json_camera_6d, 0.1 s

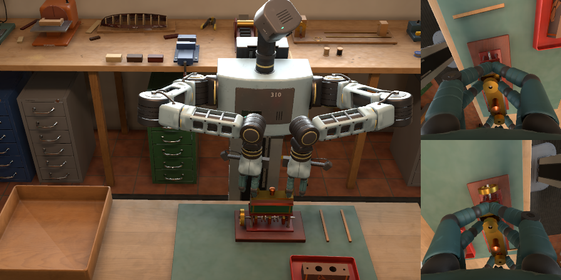R 119 149 1484, 0 81 58, 22 -57 80, 0, tips 18 -7 126, 19 3 125, -19 16 130, -19 -18 131. L 259 155 1474, 0 81 59, -22 57 -79, 0, tips 19 7 127, 19 -4 126, -19 -18 131, -19 17 131. Base. Camera 2026, 0 -81 -59
{"right": {"position": [0.119, 0.149, 1.484], "rotation": [-0.976, -0.128, 0.177, 0.218, -0.566, 0.795], "gripper": 0.000, "thumb": [0.018, -0.007, 0.126], "index": [0.019, 0.003, 0.125], "middle": [-0.019, 0.016, 0.130], "ring": [-0.019, -0.018, 0.131]}, "left": {"position": [0.259, 0.155, 1.474], "rotation": [0.976, 0.129, -0.173, -0.216, 0.574, -0.790], "gripper": 0.000, "thumb": [0.019, 0.007, 0.127], "index": [0.019, -0.004, 0.126], "middle": [-0.019, -0.018, 0.131], "ring": [-0.019, 0.017, 0.131]}, "base": [0.000, 0.000, 0.000]}

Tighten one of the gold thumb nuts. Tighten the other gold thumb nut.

{"right": {"position": [0.124, 0.142, 1.491], "rotation": [-0.658, -0.446, 0.606, 0.753, -0.387, 0.532], "gripper": 0.000, "thumb": [0.019, -0.006, 0.126], "index": [0.019, 0.000, 0.122], "middle": [-0.019, -0.004, 0.121], "ring": [-0.019, 0.004, 0.121]}, "left": {"position": [0.253, 0.160, 1.466], "rotation": [0.657, 0.442, -0.611, -0.754, 0.382, -0.534], "gripper": 0.000, "thumb": [0.019, 0.011, 0.129], "index": [0.019, -0.008, 0.128], "middle": [-0.019, -0.007, 0.127], "ring": [-0.019, 0.008, 0.127]}, "base": [0.000, 0.000, 0.000]}
